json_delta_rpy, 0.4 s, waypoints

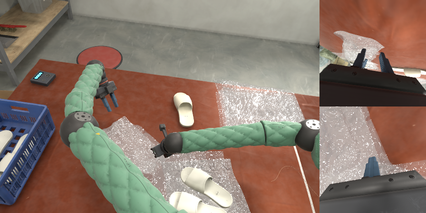R 651 432 17, 37 35 -86, 68 -73 0, 0. L 816 688 91, -38 -46 -80, 87 -48 -14, 40. Camera -11 397 1004, 69 4 -72, 13 -99 7

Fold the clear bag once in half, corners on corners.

{"right": {"position": {"x": -0.3, "y": -0.5, "z": -2.5}, "rotation": {"roll": -0.2, "pitch": 0.3, "yaw": 0.0}}, "left": {"position": {"x": -12.7, "y": 2.5, "z": -10.1}, "rotation": {"roll": 17.0, "pitch": 16.4, "yaw": 31.8}, "grip": 0.40}}
